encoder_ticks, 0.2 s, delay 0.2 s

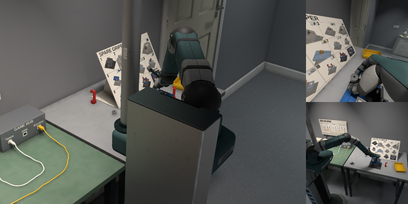R joints -42 73 70 -11 49, 591 528 107, -5 56 -83, 100 9 0, 21, tips 15 22 124, 15 72 125, 6 44 73. Torso joints 830. Base. Camera -867 -459 1017, 72 49 -49, 59 -81 6
1569,2873,2844,1922,2604,21,15,22,124,15,72,125,6,44,73,830,0,0,2048

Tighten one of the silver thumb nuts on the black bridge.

1565,2880,2767,2067,2427,21,16,22,124,15,72,125,6,44,74,830,0,0,2048
